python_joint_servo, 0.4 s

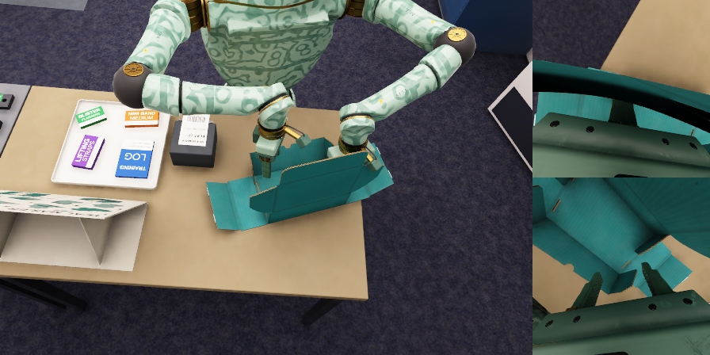R joints 115 28 -97 111 118 -98 53, 497 -75 887, 15 3 -99, 86 -50 12, 70. L joints 117 29 -112 105 103 -83 107, 563 123 839, 29 3 -96, 9 -100 -1, 0. Torso joints 196. Base. Camera 971 -241 1745, -44 15 -88, 20 98 6
right.servo_j([2.002, 0.486, -1.699, 1.940, 2.064, -1.707, 0.931])
right.gripper.move(0.070)
left.servo_j([2.051, 0.512, -1.952, 1.835, 1.796, -1.444, 1.870])
left.gripper.move(0.000)
torso.move(0.196)
base.move(0.000, 0.000, 0.000)

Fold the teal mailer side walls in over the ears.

right.servo_j([1.916, 0.580, -1.610, 1.948, 2.196, -1.850, 0.266])
left.servo_j([2.023, 0.509, -1.957, 1.820, 1.779, -1.425, 1.857])
